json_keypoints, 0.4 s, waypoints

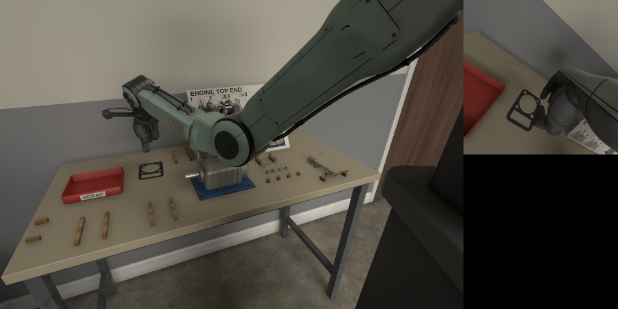R 529 587 860, 2 0 -100, 93 38 2, 7, tips 22 37 128, 24 75 130, 8 52 89, -13 48 80. Base. Camera -214 221 1218, 89 7 -45, 8 -100 -1
{"arm": {"points": [526.2, 586.5, 979.5, 515.9, 581.6, 859.2, 541.2, 591.9, 859.8], "thumb": [22.0, 37.3, 128.3], "index": [23.9, 75.2, 130.4], "middle": [7.7, 52.2, 89.4], "ring": [-13.1, 48.2, 79.9]}, "base": [0.0, 0.0, 0.000]}

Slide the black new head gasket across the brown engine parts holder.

{"arm": {"points": [527.1, 586.2, 908.5, 516.6, 581.3, 788.3, 542.3, 591.7, 788.8], "thumb": [22.0, 37.2, 128.3], "index": [23.7, 74.7, 130.7], "middle": [7.6, 53.0, 90.0], "ring": [-13.1, 48.2, 80.2]}}
